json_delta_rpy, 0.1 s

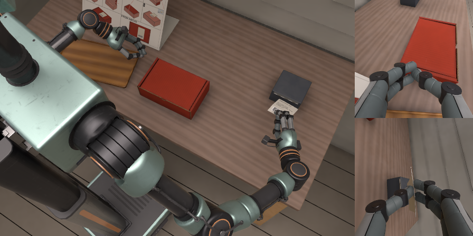R 550 -407 968, 72 63 -29, 37 0 93, 0, tips 0 -7 145, 12 6 147, -12 7 146. L 456 162 924, 33 -69 -64, -91 -43 0, 0, tips 0 4 144, 12 -4 146, -12 -6 146. Base. Camera 3 -504 2030, 28 31 -91, 66 -75 -6

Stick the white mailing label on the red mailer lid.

{"base": {"forward": -17.9, "left": 21.2, "turn_left": -2.6}}
